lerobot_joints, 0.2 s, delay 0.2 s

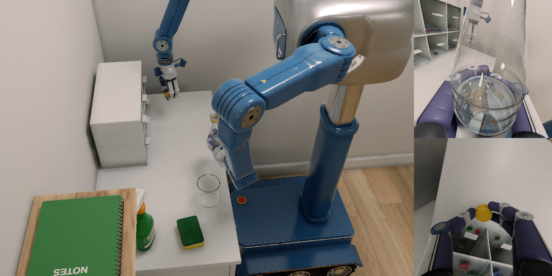R joints 119 -10 95 17 -24 -125, 538 -161 92, -1 3 -100, -47 88 4, 21, tips 0 -20 145, 12 17 146, -12 19 146. L joints 99 31 113 77 -70 -92, 388 121 134, 23 -95 -20, -94 -27 22, 0, tips 0 6 142, 12 2 142, -12 1 142. Torso joints 845. Camera 517 1109 1124, -7 -70 -71, -99 10 0
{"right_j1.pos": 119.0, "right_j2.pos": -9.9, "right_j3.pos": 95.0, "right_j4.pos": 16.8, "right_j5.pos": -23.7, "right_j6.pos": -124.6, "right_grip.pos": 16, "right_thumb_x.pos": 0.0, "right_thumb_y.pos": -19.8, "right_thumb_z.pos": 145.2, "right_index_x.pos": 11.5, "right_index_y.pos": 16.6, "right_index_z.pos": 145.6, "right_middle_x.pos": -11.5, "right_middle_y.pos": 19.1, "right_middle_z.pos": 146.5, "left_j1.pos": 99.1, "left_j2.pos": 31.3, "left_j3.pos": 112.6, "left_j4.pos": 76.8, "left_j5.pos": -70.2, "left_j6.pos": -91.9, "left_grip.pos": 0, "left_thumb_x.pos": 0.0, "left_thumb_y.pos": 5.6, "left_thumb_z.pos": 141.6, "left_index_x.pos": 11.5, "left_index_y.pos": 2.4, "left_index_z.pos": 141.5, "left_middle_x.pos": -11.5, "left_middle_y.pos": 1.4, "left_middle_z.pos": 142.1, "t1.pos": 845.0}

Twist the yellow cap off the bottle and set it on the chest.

{"right_j1.pos": 110.6, "right_j2.pos": -10.3, "right_j3.pos": 90.1, "right_j4.pos": 10.6, "right_j5.pos": -19.3, "right_j6.pos": -116.9, "right_grip.pos": 4, "right_thumb_x.pos": 0.0, "right_thumb_y.pos": 6.7, "right_thumb_z.pos": 132.7, "right_index_x.pos": 11.5, "right_index_y.pos": -2.5, "right_index_z.pos": 137.1, "right_middle_x.pos": -11.5, "right_middle_y.pos": -4.8, "right_middle_z.pos": 135.9, "left_j1.pos": 97.1, "left_j2.pos": 44.8, "left_j3.pos": 116.4, "left_j4.pos": 76.1, "left_j5.pos": -67.0, "left_j6.pos": -86.4, "left_grip.pos": 0, "left_thumb_x.pos": 0.0, "left_thumb_y.pos": -21.2, "left_thumb_z.pos": 123.4, "left_index_x.pos": 11.5, "left_index_y.pos": 19.6, "left_index_z.pos": 131.3, "left_middle_x.pos": -11.5, "left_middle_y.pos": 19.1, "left_middle_z.pos": 132.1, "t1.pos": 845.1}
